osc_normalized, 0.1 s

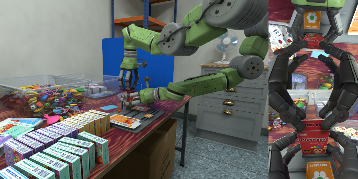R 546 -46 58, 97 -1 -26, -1 -100 0, 59, tips 18 -37 146, 18 38 146, -18 38 146, -18 -37 146. L 549 -47 117, 9 -3 -100, -3 100 -3, 25, tips 18 20 147, 18 -20 147, -18 -20 146, -18 20 146. Base. Camera 98 622 269, 52 -83 -20, -85 -53 1

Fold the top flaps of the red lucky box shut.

[0.000, 0.000, 0.000, 0.000, 0.000, 0.000, 0.30, 0.000, 0.000, 0.000, 0.000, 0.000, 0.000, 0.000, 0.000, 0.000, 0.000, 0.000, 0.000, -0.006, 0.000, 0.003, -0.046, 0.043, 0.036, 0.60, 0.000, 0.000, 0.000, 0.000, 0.000, 0.000, 0.000, 0.000, 0.000, 0.000, 0.000, 0.000, 0.000, 0.000, 0.000]
